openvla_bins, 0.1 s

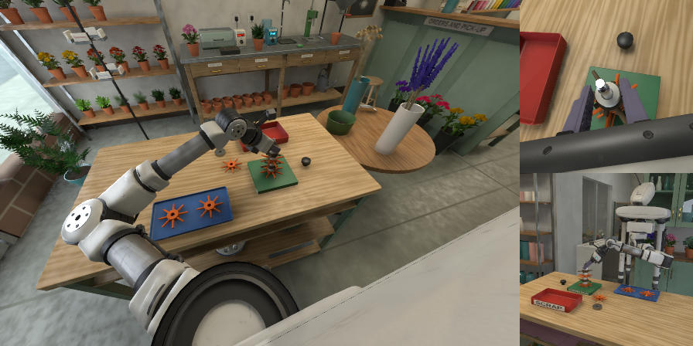R 48 -95 630, 55 14 83, 63 58 -51, 34. Base. Camera 560, 0 -66 -75

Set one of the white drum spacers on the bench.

128 128 128 128 128 128 3 128 128 128
